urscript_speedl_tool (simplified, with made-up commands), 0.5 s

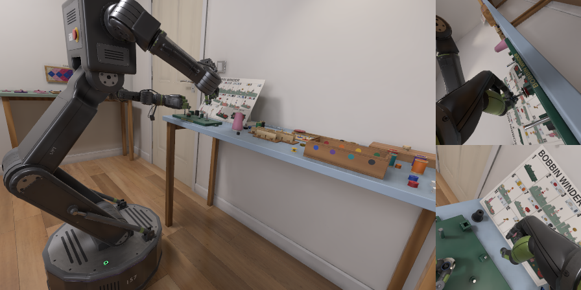R -48 99 1212, 0 100 0, 33 0 94, 12, tips 15 28 124, 15 67 125, 6 44 74, -10 40 66, -21 39 59. L -161 127 1153, 64 11 76, -77 3 64, 0, tips 16 -36 124, 16 -57 125, 7 -45 65, -10 -42 57, -22 -41 52. Base. Camera 1005, 3 28 96, 100 -9 0

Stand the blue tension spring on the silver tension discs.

right: speedl(in_tool([0.000, 0.000, 0.000, 0.00, 0.00, 0.00]), a=5)
right: rq_move(223)
right: set_thumb([0.000, 0.000, 0.000])
right: set_index([0.000, 0.000, 0.000])
right: set_middle([0.000, 0.000, 0.000])
right: set_ring([0.000, 0.000, 0.000])
right: set_little([0.000, 0.000, 0.000])
left: speedl(in_tool([0.013, 0.000, 0.001, 0.00, 0.00, 0.00]), a=5)
left: rq_move(255)
left: set_thumb([0.000, 0.000, 0.000])
left: set_index([0.000, 0.000, 0.000])
left: set_middle([0.000, 0.000, 0.000])
left: set_ring([0.000, 0.000, 0.000])
left: set_little([0.000, 0.000, 0.000])
set_base([0.000, 0.000, 0.000])
